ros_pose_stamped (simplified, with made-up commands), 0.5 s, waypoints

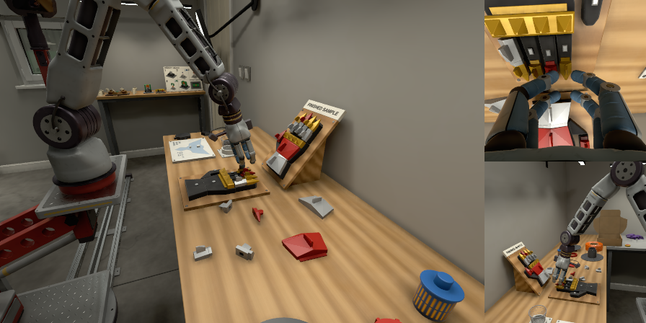R 793 -134 76, 28 2 -96, 5 100 4, 18, tips 19 -17 147, 18 17 147, -18 16 147, -18 -16 147. Base. Camera 519 -801 409, 33 84 -43, 93 -36 0
pose: {position: {x: 0.7927, y: -0.1338, z: 0.0762}, orientation: {x: 0.026, y: 0.989, z: 0.016, w: 0.142}}
gripper: {position: 0.0176}
thumb: {thumb_x: 0.0188, thumb_y: -0.0168, thumb_z: 0.1469}
index: {index_x: 0.0184, index_y: 0.0168, index_z: 0.1469}
middle: {middle_x: -0.0184, middle_y: 0.0158, middle_z: 0.1466}
ring: {ring_x: -0.0184, ring_y: -0.0159, ring_z: 0.1468}
base: {forward: 0.0000, left: 0.0000, turn_left: 0.000}

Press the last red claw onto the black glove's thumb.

pose: {position: {x: 0.7834, y: -0.2096, z: 0.0950}, orientation: {x: 0.265, y: 0.954, z: -0.026, w: 0.139}}
gripper: {position: 0.0272}
thumb: {thumb_x: 0.0188, thumb_y: -0.0214, thumb_z: 0.1463}
index: {index_x: 0.0184, index_y: 0.0213, index_z: 0.1461}
middle: {middle_x: -0.0184, middle_y: 0.0217, middle_z: 0.1463}
ring: {ring_x: -0.0184, ring_y: -0.0216, ring_z: 0.1463}
base: {forward: 0.0001, left: 0.0002, turn_left: 0.000}
